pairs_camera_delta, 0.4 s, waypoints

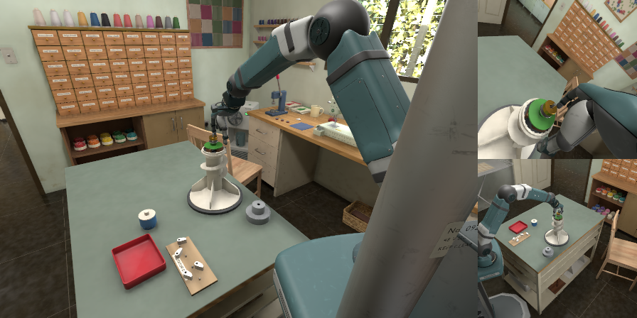R -72 -83 906, -2 89 46, -51 -40 76, 48, tips 15 3 124, 15 89 125, 6 44 74. Base. Camera 635, 2 -89 -46

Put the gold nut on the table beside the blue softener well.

position x=-9 y=-3 z=+6 grip=-18 thumb thumb_x=+0 thumb_y=+11 thumb_z=+0 index index_x=+0 index_y=-13 index_z=+0 middle middle_x=+0 middle_y=+0 middle_z=+0 | base forward=+0 left=+0 turn_left=+0.0
